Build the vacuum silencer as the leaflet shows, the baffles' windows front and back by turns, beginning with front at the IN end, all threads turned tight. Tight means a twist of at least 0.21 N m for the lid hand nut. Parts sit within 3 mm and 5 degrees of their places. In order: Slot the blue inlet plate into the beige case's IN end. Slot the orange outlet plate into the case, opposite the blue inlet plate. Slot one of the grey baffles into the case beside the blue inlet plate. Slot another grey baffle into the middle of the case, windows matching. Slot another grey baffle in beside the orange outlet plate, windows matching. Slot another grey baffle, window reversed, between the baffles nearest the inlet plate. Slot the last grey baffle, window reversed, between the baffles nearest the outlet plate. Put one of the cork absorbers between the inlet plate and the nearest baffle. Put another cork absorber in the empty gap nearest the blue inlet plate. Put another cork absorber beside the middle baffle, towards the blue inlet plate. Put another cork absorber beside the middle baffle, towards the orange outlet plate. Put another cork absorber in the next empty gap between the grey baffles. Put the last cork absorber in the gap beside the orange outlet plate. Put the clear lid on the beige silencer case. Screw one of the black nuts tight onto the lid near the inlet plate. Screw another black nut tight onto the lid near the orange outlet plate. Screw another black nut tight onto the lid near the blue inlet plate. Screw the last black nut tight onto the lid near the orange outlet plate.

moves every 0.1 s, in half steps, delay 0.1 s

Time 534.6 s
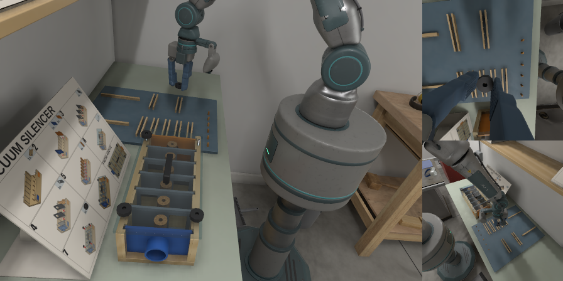C536 R493617483500600501595500469029e550478463

R534498394500408498500
R535498395498408500500
R535498397498408500500
R533496397498408499500
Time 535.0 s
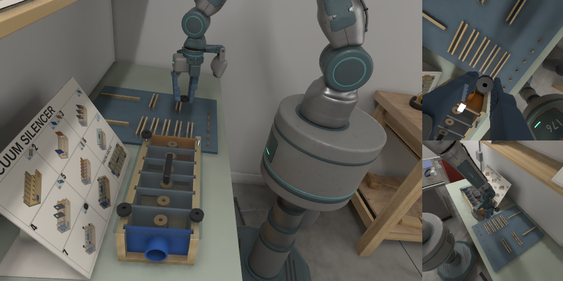C536 R499617462500600501594499535029e553474452

R533498396498408499500
R532498396497410500500
R532500405497416500500
R528502415497426499500
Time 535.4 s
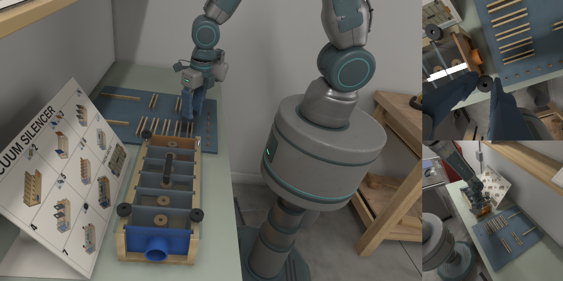C536 R506617441500600501552499585029e556471442

R521516437498444501500
R514526459498464501500
R507528483498482500500
R503520496
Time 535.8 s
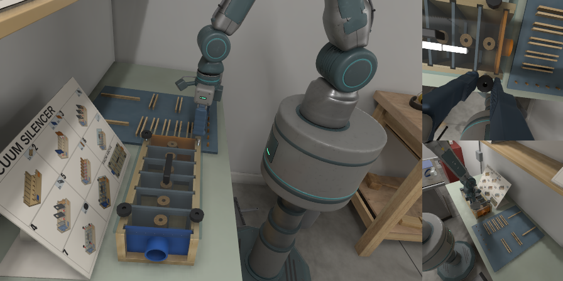C536 R510620427500600500513500599029e556472434

R502512500
R502508502500500500500
hold
hold
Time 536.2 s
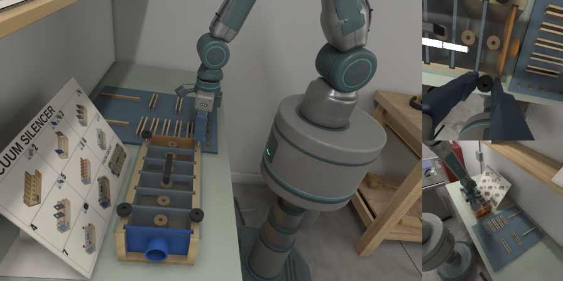C536 R510623426500600500510500600029e553474434

hold
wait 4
R502498504
hold
hold
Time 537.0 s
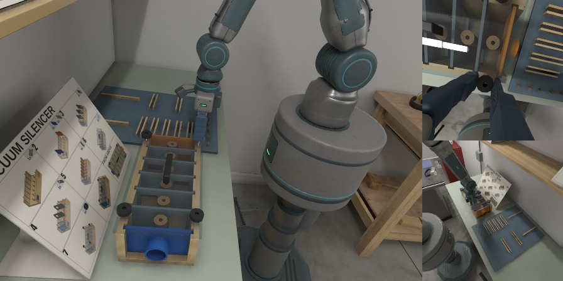C536 R510624427500600500510500600029e553474434

hold
R504504500
R504508500
R504510500
R502510500
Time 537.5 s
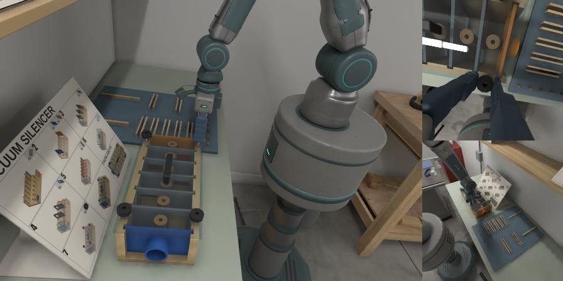C536 R510625426500600500510500600029e552475434

R502510502
R502508502
R502504502
hold
